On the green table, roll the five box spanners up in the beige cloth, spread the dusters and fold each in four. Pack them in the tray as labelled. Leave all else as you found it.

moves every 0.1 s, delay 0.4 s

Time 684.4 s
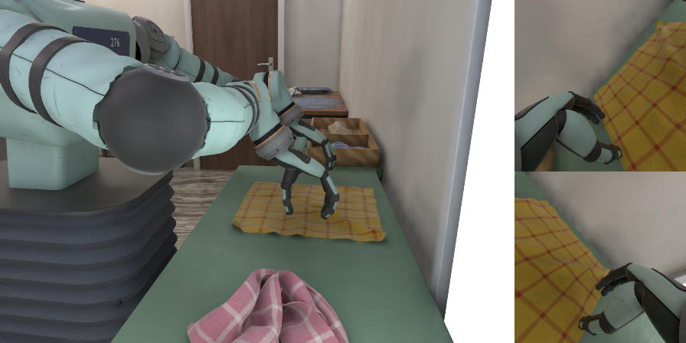C517 R518562404501600500599499484046t513510605i517568605m503569605e475512335 L528562460500600500402500518046t513490605i518432605m503431605e480526535

R499509500500500501500 L500510499
R499508500 L500509499499501500500
R499504500 L499505499
hold
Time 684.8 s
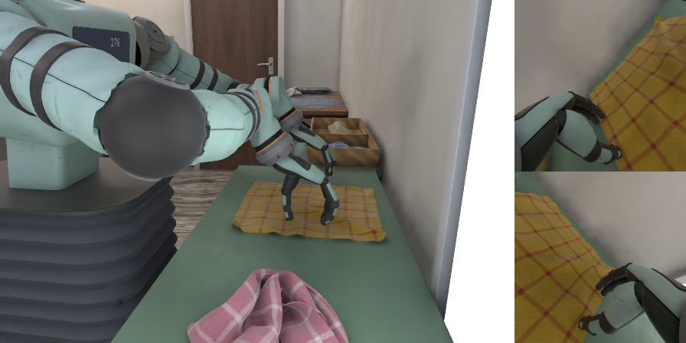C517 R518566404500600500599500484046t513510605i517568605m503569605e474514336 L528566460500600500402499519046t513490605i518432605m503431605e479528534

hold
R499499499
L499499500
R499500500 L499500500
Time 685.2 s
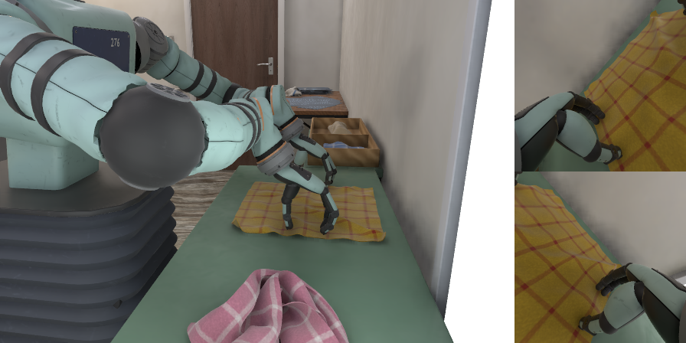C517 R518569404499600500599501484046t513510605i517568605m503569605e474516337 L528569460499600499402500519046t513490605i518432605m503431605e478529534

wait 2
R499500500 Lt500500499m501500500
Rt500502500i500498500m500498500 L499501500t500498499i500502500m500502500
Rt500506499i500497500 Lt500492499i500505500
R500500500t500511499i500494500m500497500 L499500499t501485498i500510499m500505500
Rt501512498i500493499m500496499 Lt501481497i500512498m500507499
Rt501511499i500492499m500495500 Lt501487498m500507499
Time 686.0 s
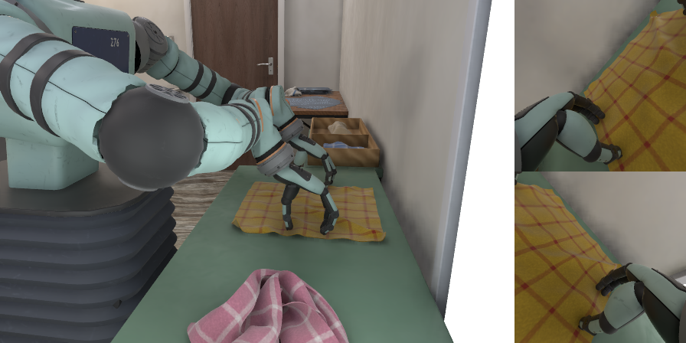C517 R518569404499600500599501484046t513510605i517568605m503568605e474516337 L528569460500600499402500519046t513490604i518432605m504431605e478530534

Rt500506499m500496500 L499500500t499509502i500494501m500500501
R498500499t500501500m500497500 L499500500m500497502
R499498500500500500500t499500500i500498500m500497500 L499498500m500496502
Lt500508500i500495500m500496501
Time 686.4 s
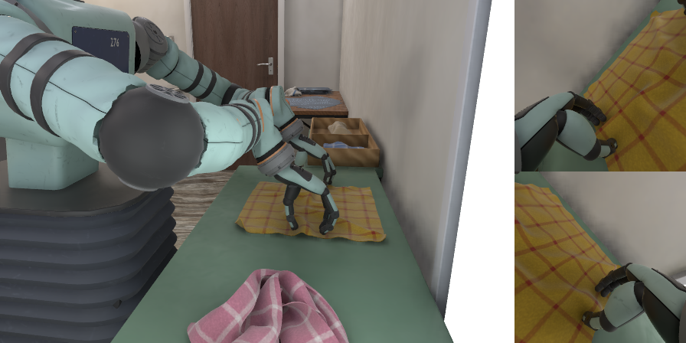C517 R519569404499600500599501484027t514523603i517562605m503564604e474516337 L528570460500600500402500519019t514472602i518444604m503438604e478530534

R500499500t500501500i500498500 Lt500505500i500498500m500496501
Rm500498500 Lt500502500
Rt500502500i500498500 Lt501500500i500501500
Rt500503500i500498500m500498500 Lt500495500i500503500m500502501
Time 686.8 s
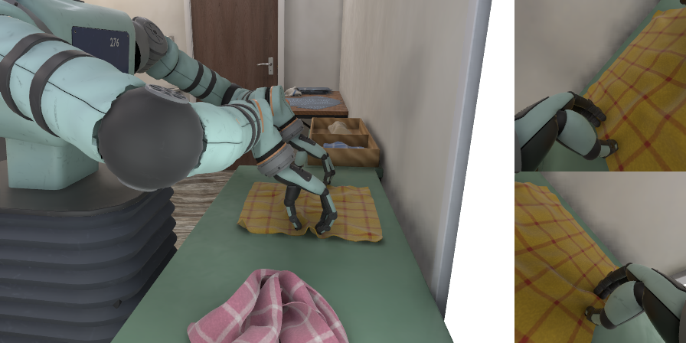C517 R519569404499600500599501484022t513525603i517558605m503560604e474516337 L528569460500600499402500519036t512485604i518435605m503437605e478530534

Rt501508498i500495499m500497500 L499500499t500490500i500509500m500509500
R499500500t501510497i500493498m500496499 Lt500498500i500502500m500501500
Rt501509497i500493498m500496499 Lt501493499i500504499m500503499
Rm500497499 Lt501488497i500508498m500504499
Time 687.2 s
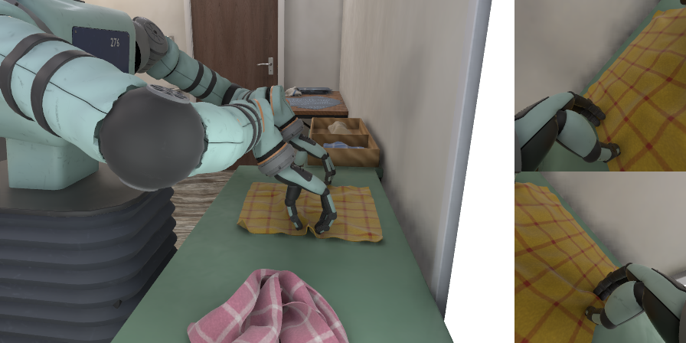C517 R519569404499600500599501484019t513526603i517556605m503558604e474516337 L528569460500600499402500519039t513487604i518435605m503436605e478530534

Rm500497500 Lt501485496i499510498m500506499
Rt500503500i500497500 Lt501489497
R499500499 L499500500t500493498i500505499m500504499
Rm500498500 Lm500503500
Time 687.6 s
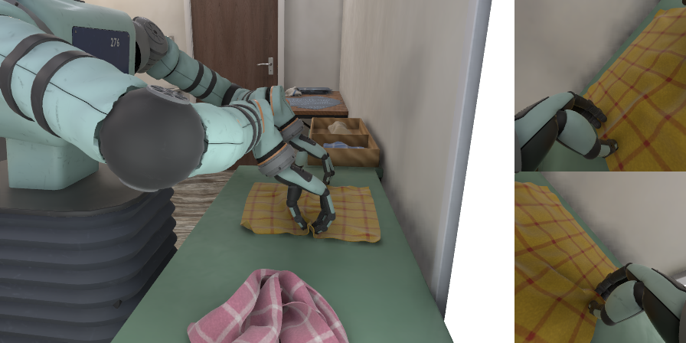C517 R519570404499600500599501484004t514535601i517550603m503554603e474516337 L528569460500600499402500519022t513477604i518443604m503442604e478530534

Rt499501500i500498500 Lt500497500i500503500m500503500
Rt499499501i500499500m500499500
Rt499497501i500501500 L499500500t500496500i500503500m500503500
Rt499497502i500502501m500500501 Lt500498500
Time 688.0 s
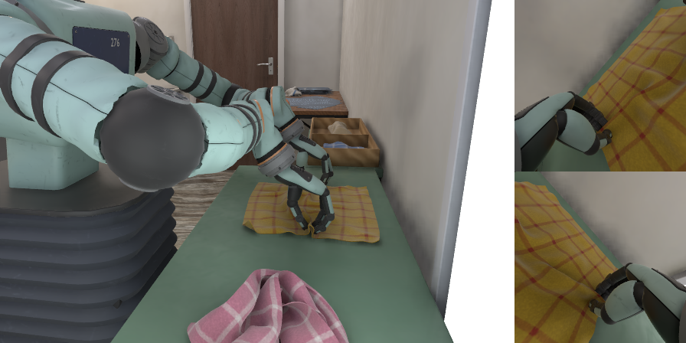C517 R519569404499600500599501484003t514535602i517549604m503553604e474516337 L528570460500600499402500519004t514466601i517450603m503447603e478530534

Rt499496501 Lt500500501i500501500m500502501
R499500500t499499501i500500501 Lt500499500i500502500m500502500
Rt500504499i500497500m500498500 Lt500496499i500504499m500503500
Rt501508497i500495498m500497499 Lt500494498i500505498m500504499
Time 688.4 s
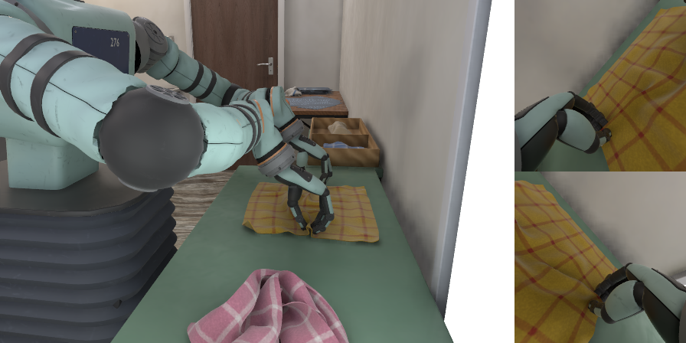C517 R519569404499600500599501484005t514534602i517549604m503552604e474516337 L528570460500600499402500519002t514465602i517451604m503449604e478530534

R499500500t501510496i500493497m500495498 Lt500493498i500506498
Rt501509497m500496499 L499500500m500504499
hold
Lt500493497i499507498
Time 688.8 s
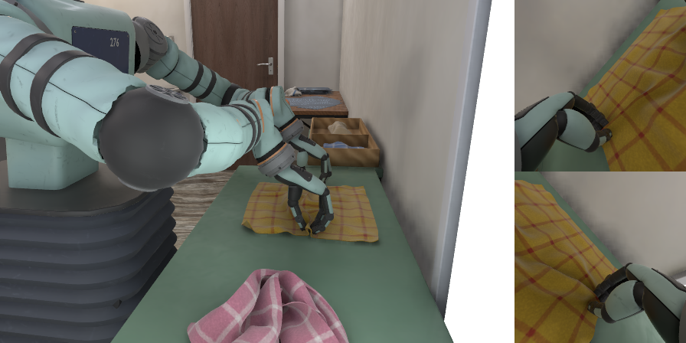C517 R519569404499600500599501484001t514535602i517548604m503550604e474516337 L528570460500600499402500519001t514465602i518452604m503451604e478530534

Lm500503499
Rt500508497i499494498
Rm500497499 Lt500492497
hold
R499498499i500493498 L499498500
R499492499500498500500 L499492500500501500500
R499485499500496499500 L499485500501502499500
R499482498500495499500t501509496 L499481501501502499500
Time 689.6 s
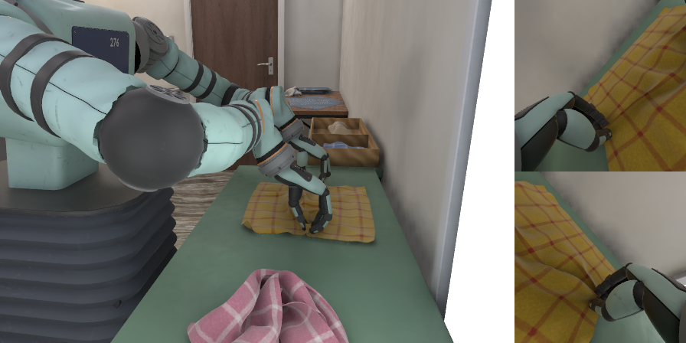C517 R519569404499600500599501484000t513536602i517548604m503548604e474516337 L528570460500600499402500519000t514465602i517453604m503453604e478530534

R499480498500496500500m501498500 L498480501500502500500
R499477499500498501500 L498477500500501501500
R498474500500499502500 L498474500501500502500
R498473500501500502500i500492497m500498499 L498473500501500502500
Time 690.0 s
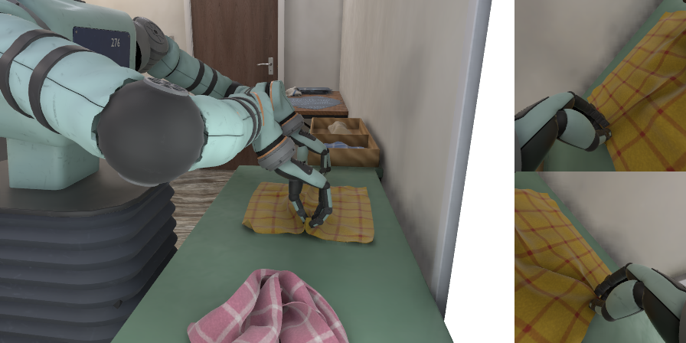C517 R519564404500600500600500490000t514537602i517547604m503547604e474513335 L528564460500600500402500522000t514465602i517453604m503454604e479527535

R498473500501500502500 L498472499500500502500
R498473500500500502500 L498472499501500502500
R497473500500500503500 L497473500501500503500
R494475501500500503500 L494476501501500503500
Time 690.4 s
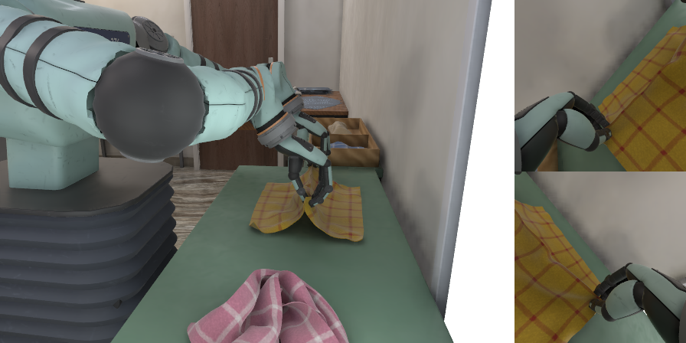C517 R519553404498600501600503491000t514537602i518547604m504546604e475506333 L528553460498600501403498523000t514465602i517453604m503454604e482521536

R492478501500500503500 L492478501501500503500
R491479501500500503500 L491479500500500503500
R491480501500500503500 L491479501500500503500
R491480501500500503500 L491479501501500503500
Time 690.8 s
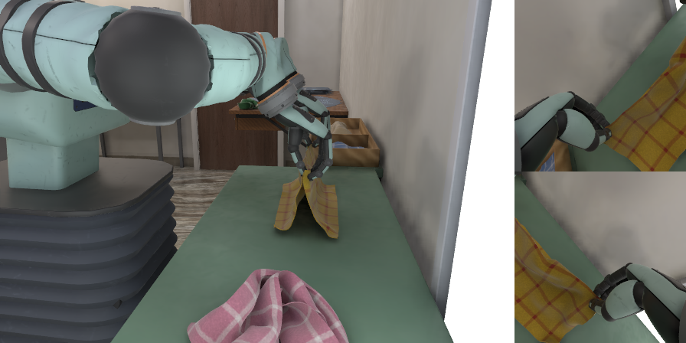C517 R517542404494600501599506491000t514537602i518547604m504546604e477498333 L526542461494600502403494522000t514465602i517453604m503454604e486513536

R490481501500500503500 L490481501501500503500
R486489502501500503500 L486489501501500503500
R483496502501500503500 L483497502501500503500
R482499502500500503500 L482500503501500503500
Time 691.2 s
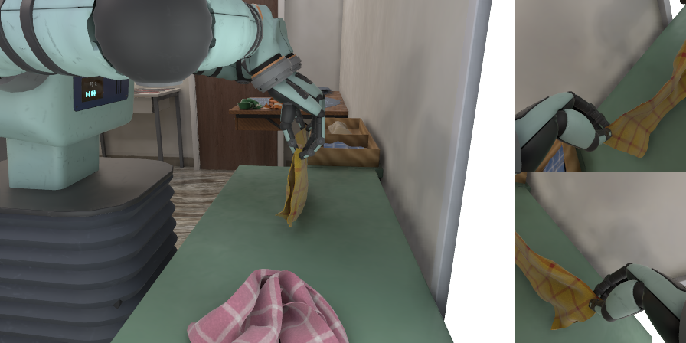C517 R513533405489599501599511491000t514537602i518547604m504546604e477490333 L522533461490599503403489522000t514464602i517453604m503454604e488505536

R481500503500500503500 L482499502501500503500
R481500503500500504500 L481499502501500503500
R482500502 L481500502500500503500
R482500502500500503500 L482500503500500503500e497500503
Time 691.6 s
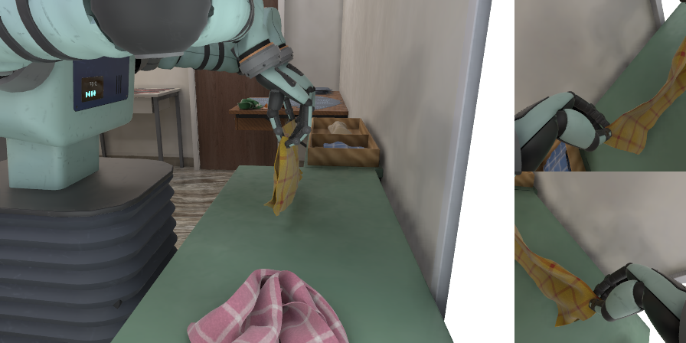C517 R507532406486599501599514492000t514537602i518547604m504546604e477486333 L516532462486599504404485522000t514464602i517453604m503454604e487500538

R483500502500500503500 L483500502501500503500
R490499501 L490499501
hold
L499499499500500501500
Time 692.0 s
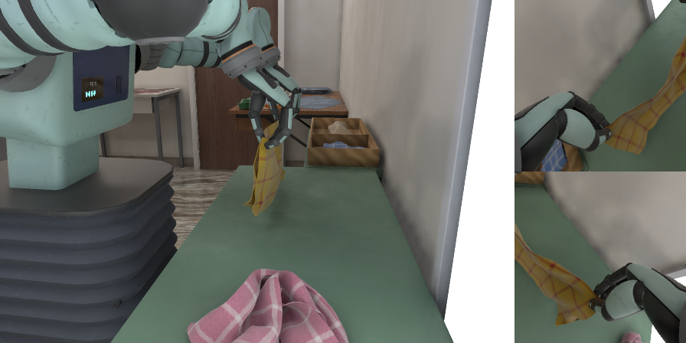C517 R498533407481598502598520491000t514537602i518547604m504546604e477484334 L507533464481598504404481522000t514464602i517453604m503454604e486498540

R499499500 L499499499
hold
hold
hold
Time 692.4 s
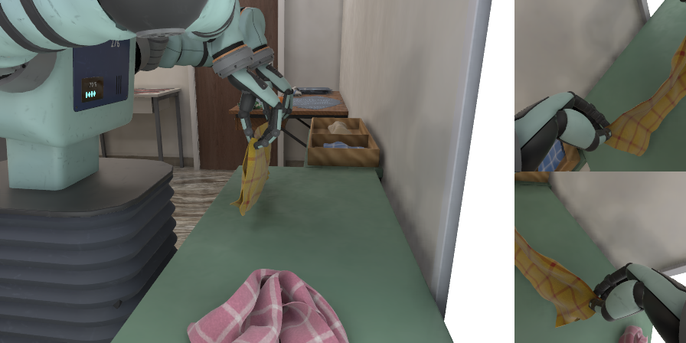C517 R496533407480598501598520491000t514537602i518547604m504546604e477483334 L505533464480598505405479522000t514464602i517453604m503454604e486498540

hold
hold
hold
hold
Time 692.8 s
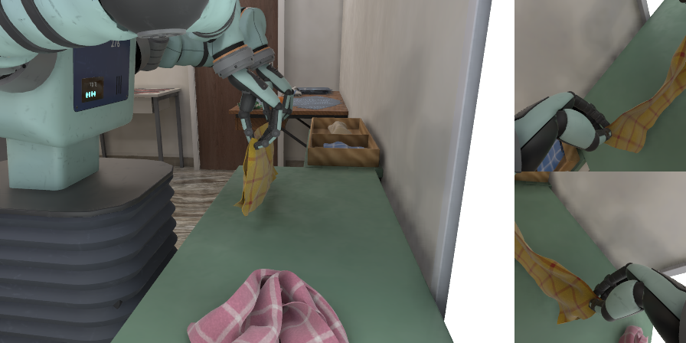C517 R496533407480598501598520491000t514537602i518547604m504546604e477483334 L505533464480598505405479522000t514464602i517453604m503454604e486498540

hold
hold
hold
hold
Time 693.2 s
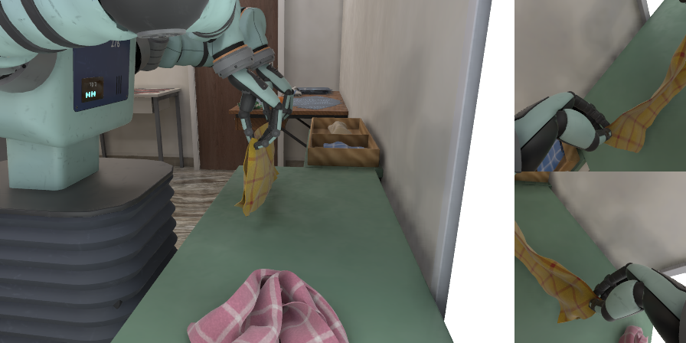C517 R496533407480598501598520491000t514537602i518547604m504546604e477483334 L505533464480598505405479522000t514464602i517453604m503454604e486498540

hold
R501503499501500501500 L501503499
R503507499501500502500 L503507499500500501500
R504508499500501502500 L504508499
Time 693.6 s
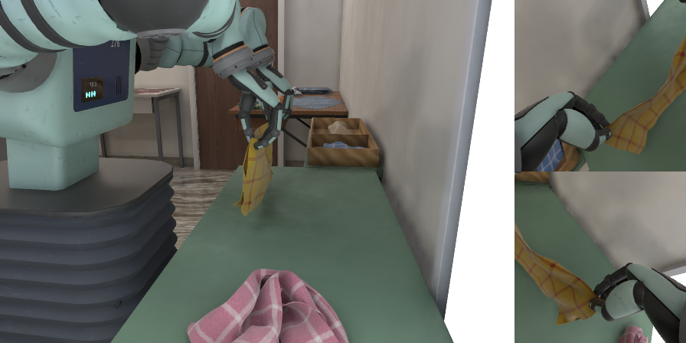C517 R496533407480598501598520491000t514537602i518547604m504546604e477483334 L505533464480598505405479522000t514464602i517453604m503454604e486498540

R504508500 L504508498500500502500
R504508500500500501500 L504508498
R504508499501500502500 L504507499501500501500
R508506498e499514499 L509505498501500501500
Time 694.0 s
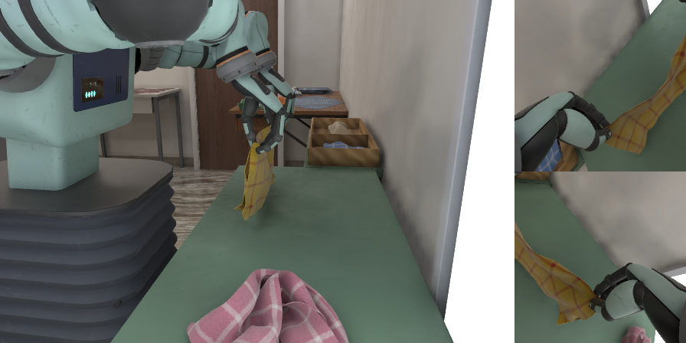C517 R498536407477597502597523491000t514537602i518547604m504546604e477486334 L507536463478597505405477522000t514464602i517453604m503454604e486500540

R513504497500500501500e500513501 L514503497500500501500
R516503497500500501500 L515503497500500501500
R516503497500500501500 L515503497500500501500
R515502497501500501500 L515502497500500501500
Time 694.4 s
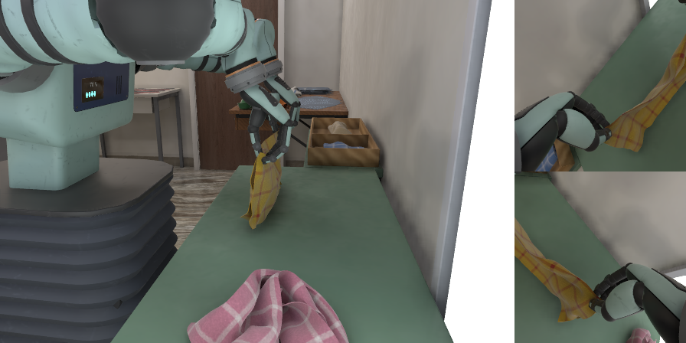C517 R502540407475597503596525491000t514537602i518547604m504546604e477490334 L511540463475597506406475522000t514464602i517453604m503454604e486503538

R515503497501500501500 L515503497500500501500
R515504496500500501500 L515504497501500501500e505510490
R515505497500500501500 L515505497
R515506497500500501500 L515506497500500501500
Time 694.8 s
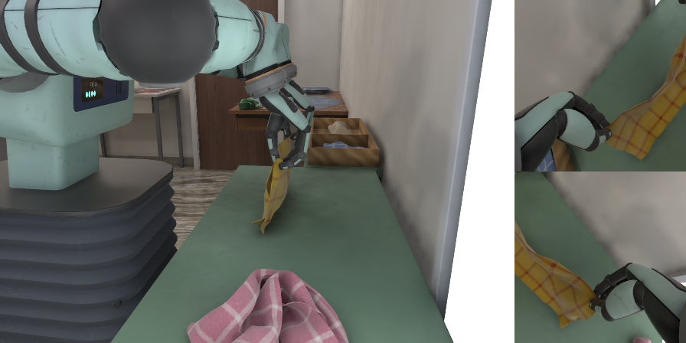C517 R508541406473596503596528491000t514537602i518547604m504546604e478493334 L517541462473596506406473522000t514464602i517453604m503454604e488505536

R515506497500500501500 L515506497500500501500
R515506497 L515506497
R515506497500500501500 L515506497500500501500
R515509497 L515509497
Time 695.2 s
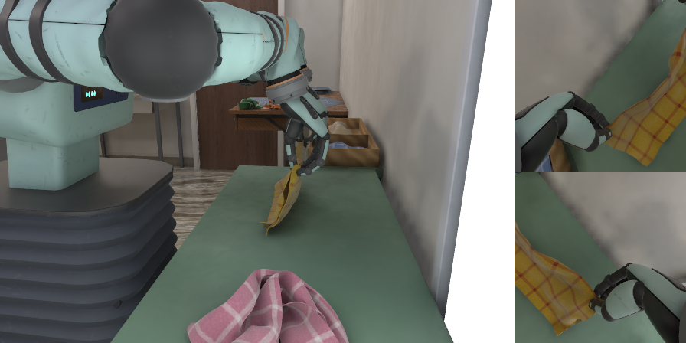C517 R517545404470595503595530491000t514537602i518547604m504546604e478496335 L526545460471595507407470522000t514464602i517453604m503454604e490509532

R515512497501500501500 L515511497501500501500
R515513497 L515512497
R516513497500500500500 L516512497500500500500
R516513497500500501500 L516513497500500501500
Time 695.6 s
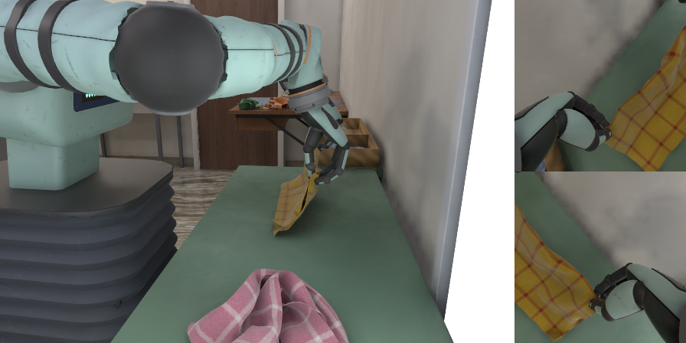C517 R523548403468595503594532491000t514537602i518547604m504546604e479500338 L532548459469595507408468522000t514464602i517453604m503454604e492512528

R515512497 L515513497
R512511498500500500500 L512511497
R510510498 L510509498
R508509498 L508509499
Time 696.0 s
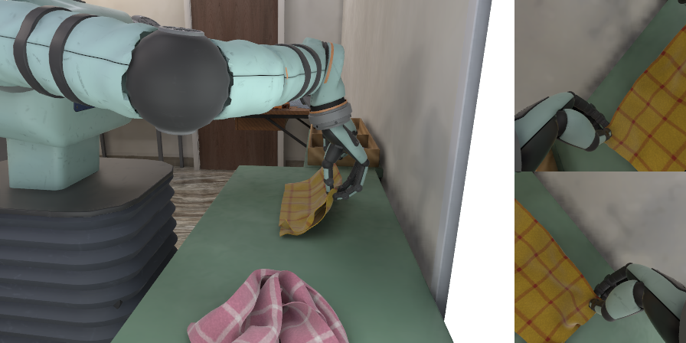C517 R531555402466594503593535491000t514537602i518547604m504546604e480504341 L540555458466594507409466521000t514464602i517453604m503454604e493516523

R508509498 L508509498
R508509499 L509509498
R509509498 L509509498
R508509498 L508509498
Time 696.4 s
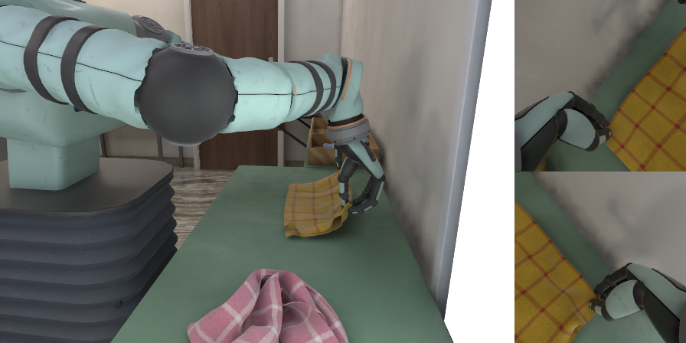C517 R536560401465594503593535492000t514537602i518547604m504546604e480508344 L545560457466594507409465521000t514464602i517453604m503454604e494518519

R507508498 L506508498
R503504499 L503504499
R499500500
hold
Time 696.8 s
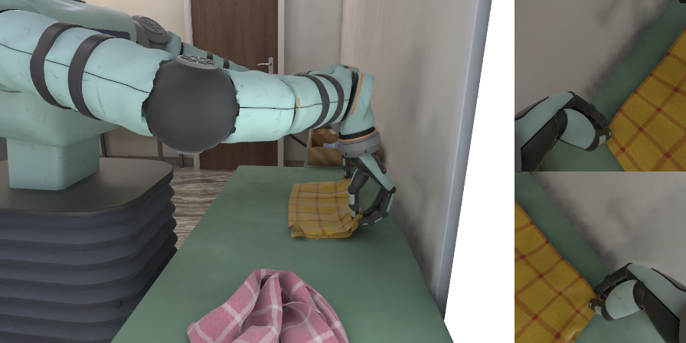C517 R540565401465594503593535492000t514537602i518547604m504546604e481510347 L549565456466594507409465521000t514464602i517453604m503454603e495521515

hold
R500499500500500498500 L500498500500500498500
R502499500500500496500t500509497i499493498 L501499500499500496500t500493498
R502499499500500495500t500505499i499495499m500499500 L502499500499500496500t500496498i500505498m500501500
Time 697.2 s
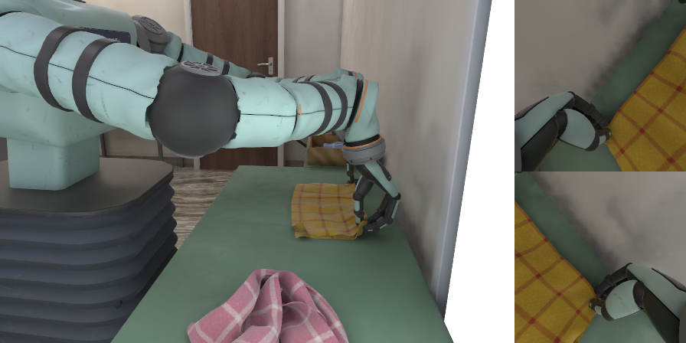C517 R541566400465594503593535492000t514537602i518547604m504546604e481511348 L550566456467594508408466521000t514464602i517453604m503454603e495521514

R501499500499500495500t499497501i499500500m500503501 L501499499499500496500t500497499i500504499
R501499500499500495500t499492501i500503500m500504501 L501499499499500495500t500499500i500502500m500499501
R501499500500500495500t499492501i500503500m500504501 L501499500499500495500t499505501i500498500m500496501
R501499499500500495500t499491501i500505500m500504500 L501499500499500496500t499509502i501495501m500494502
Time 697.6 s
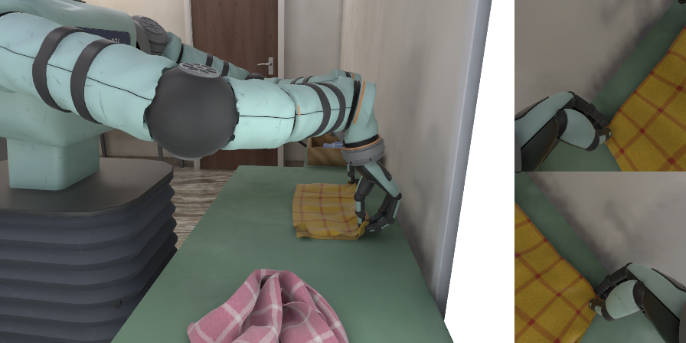C517 R542567400470595503595530491000t514537603i518547605m504546604e480512347 L551567456471595507407470522000t514464602i517453604m503454604e494522515

R501499499499500495500t500495500m500503500 L501499499499500496500t499508502m500495501
R501499499499500496500t500496500i500504500m500504500 L501499499500500495500t500507501i500494500m500495500
R501499499500500496500t500497500 L500498500499500495500t500503500i500498500m500498500
R500499500500500495500t500496500i500503500m500504500 L500498500499500496500t500505500i500496500m500496500
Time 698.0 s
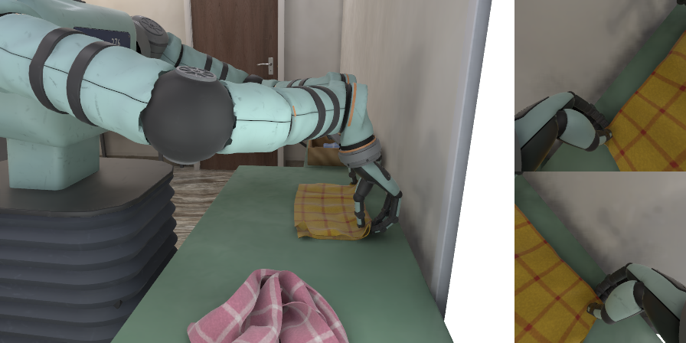C517 R544567400477597502597523491010t512528604i518551605m504551605e480513346 L553567456477597505405477522005t513469603i517451605m503451605e493523517

R500498500500500495500i500503500m500503500 L500499499499500496500t500502500i500498500m500498500
R500498500500500496500t500496500i500504500m500504500 L500499499499500495500t500505500i500496500m500495500
R500498500500500496500 L500497499499500495500
R499493500499500495500 L499492499499500496500
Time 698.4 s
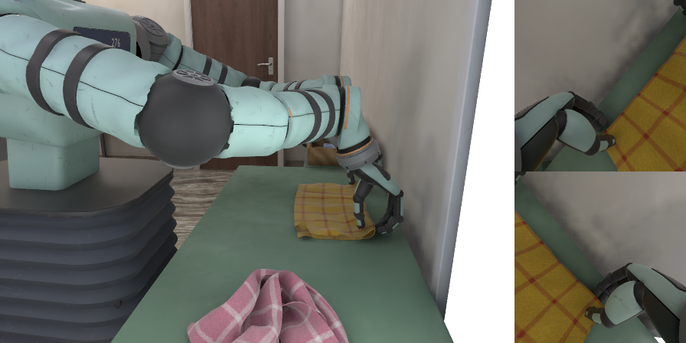C517 R545567400484599501598516491019t512524604i518555605m504555605e479513345 L554567456484599504404483522017t513475604i518446605m503446605e492524518

R497487499499500495500 L498487500499500496500t500501500i500499500e498502502
R497485499500500495500 L497485501499500496500
R497485500500500496500 L497485500499500495500
R497484500499500496500 L497484500499500495500
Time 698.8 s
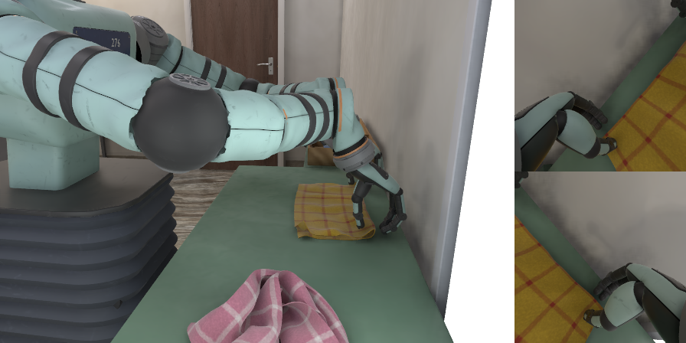C517 R545566400492600501599508491026t512520604i518559605m504559605e478514344 L554565455492600502403491523025t513480604i518442605m503441605e491525519

R498485500499500496500 L497486500499500496500
R498491500500500497500 L498491500
hold
R499498500
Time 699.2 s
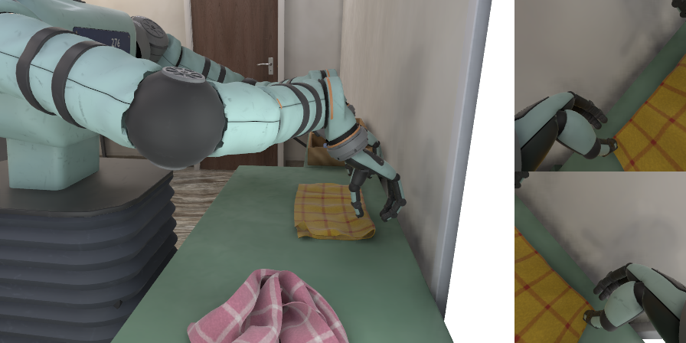C517 R545559400499600500600501491027t512520604i518559605m504559605e478512341 L554559456499600500403499523026t512480604i518442605m503441605e489525522

hold
R498497499 L498498499500501500500t500502500i500498500m500498500
R491492495500498500500 L495496497500507500500
R484486491500496500500 L491494496500514500500t500502500i500497500m500498500
R481483488500495501500 L489492495500517499500t500502500m500498500
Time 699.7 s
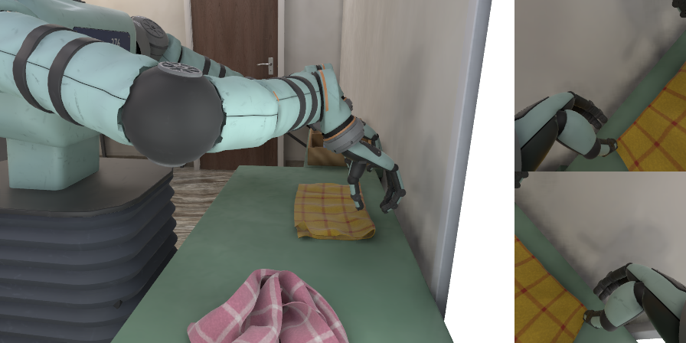C517 R545558400500600500600500491027t512520604i518559605m504559605e478511341 L554558456500600500403500523026t512480604i518442605m503441605e489525522

R481483488500495501500 L489492494499518500500t500503500i500498500m500498500
R482483489500496500500 L490493494499518500500t500503500i500497500m500497500
R482483489500496500500 L490493495500517500500
R481483488500495501500 L490493495500517500500t500503500i500497500m500497500
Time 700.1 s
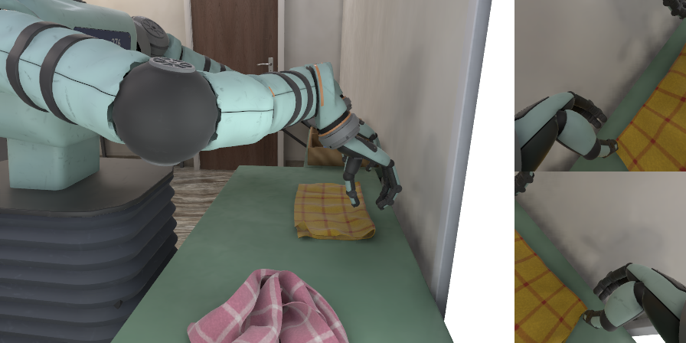C517 R539553397500600500600500496027t512520604i518559605m504559605e475509334 L551556454500600501408500540031t512482604i518439605m503439605e489524525

R481484488500495501500 L490494494500517500500
R479484485500496501500 L490497491500517500500t501503500i500497500m500497500
R478484482500496501500t500499500i500501500m500501500 L490500488500518500500
R477485481500496501500 L491502488500518501500t500503500i500497500m500498500
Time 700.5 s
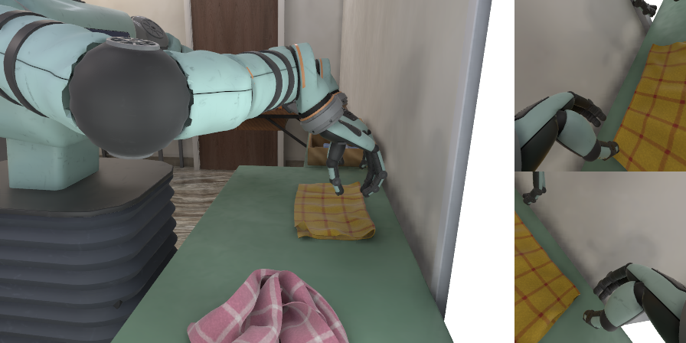C517 R533547393501600500600499502027t512520604i518559605m504559605e470504326 L547554452500600500420500560036t512485604i518436605m503436605e488522527

R476484480500496501500t501498500i500502500m500502500 L491502488500517501500m500498500
R477484480500496501500m500501500 L491502487500517500500t500503500i500498500m500498500
R477484481500495500500t500498500m500501500 L491502487499517500500i500498500
R476485481500495500500m500501500 L491502488499518500500t500503500i500498500m500498500
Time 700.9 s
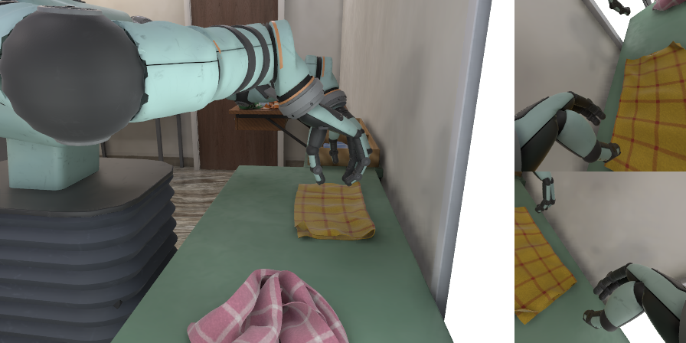C517 R522540385500600500600500509028t512520604i518560605m504560605e462499317 L543554447500600500442500582043t513488604i518433605m503433605e489522526

R476484481500496501500t500498500i500501500m500502500 L491502488500518500500i500498500
R477484481500496501500m500501500 L491502488500517500500t500503500i500498500m500497500
R477484481500496501500i500502500m500501500 L491502488500517500500i500498500
R477484481500496501500m500501500 L492502488500517500500t500502500i500498500m500497500
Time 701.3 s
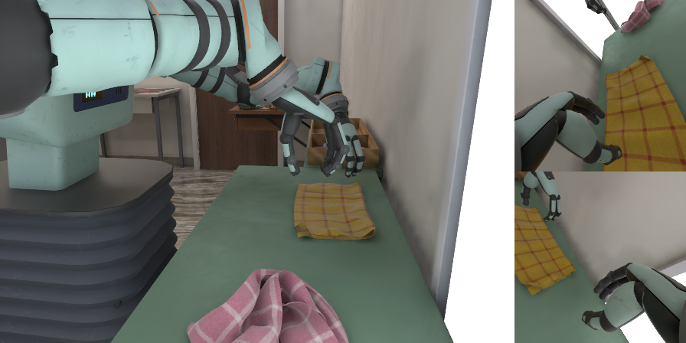C517 R512533376501600500599499516031t513518604i518561605m504561605e451493307 L539556441500600500467500594048t513491604i518430605m503431605e490523522

R477485481500496501500t500499500 L491502488500517500500t500502500i500498500
R477484481500496500500m500501500 L491502488500518500500t500502500i500497500m500498500
R478485483500496500500 L492502489500517500500t500502500
R487490490 L495501494500510500500
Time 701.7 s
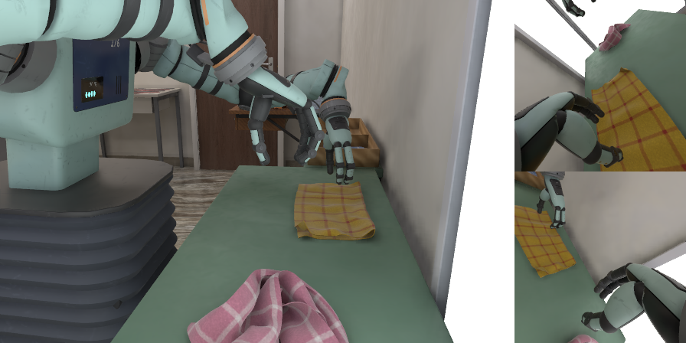C517 R503528368500600500598500522034t513516604i518562605m503562605e436484301 L536557436500600500490500599052t513493604i518428605m503428605e493524517

R496495497 L498499499
hold
hold
R499499500
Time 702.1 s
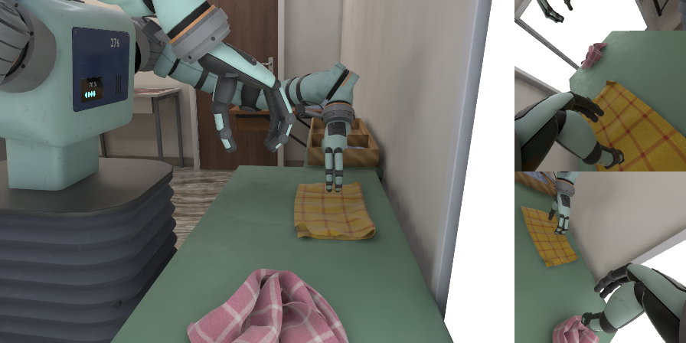C517 R494522361501600500596499527035t513516604i518563605m503563605e421475299 L533559431500600500515500599057t513495604i518425605m503426605e495524511

hold
hold
L499499502
L499499502
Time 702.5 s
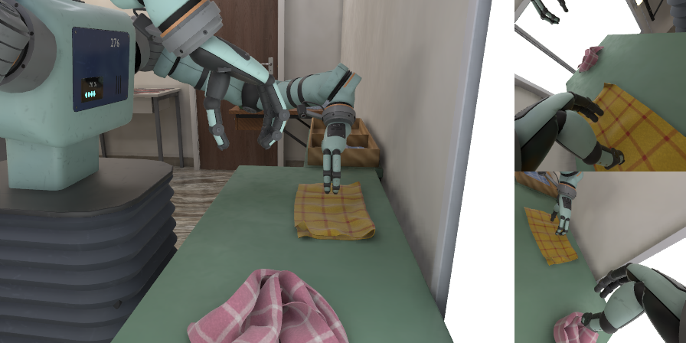C517 R494522360500600500596500527035t513516604i518563605m503563605e421475299 L533559431500600500516500599057t512496604i518425605m503426605e495524511

hold
hold
L499503500
L500508500
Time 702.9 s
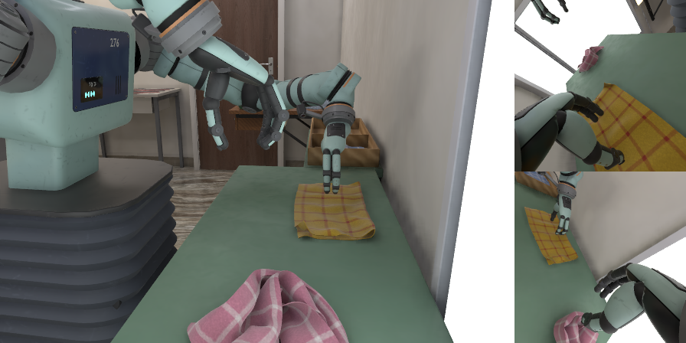C517 R494522360500600500596500527035t513516604i518563605m503563605e421475299 L533559431500600500516500599057t512496604i518425605m503426605e495524511

L500510501
L500509501500499499500
L500509501
L500509500
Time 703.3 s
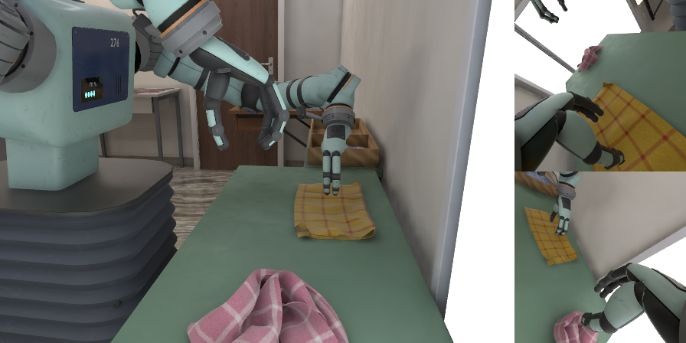C517 R494522360500600500596500527035t513516604i518563605m503563605e421475299 L533562431500600500516500599057t512496604i518425605m503426605e494525510

L500509500
L500509500
hold
L499500501
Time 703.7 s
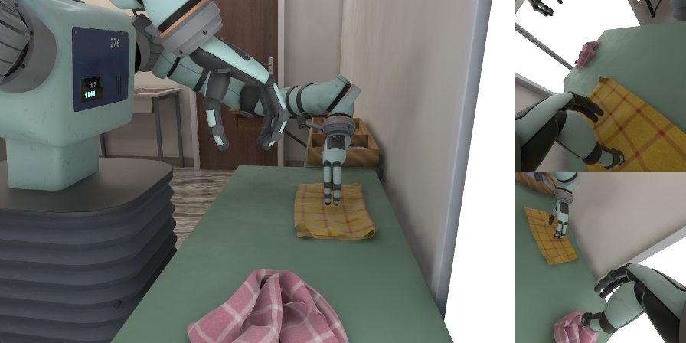C517 R494522360500600500596500527035t513516604i518563605m503563605e421475299 L533566431500600500515500599057t512496604i518425605m503426605e493528510

hold
hold
hold
L499500501
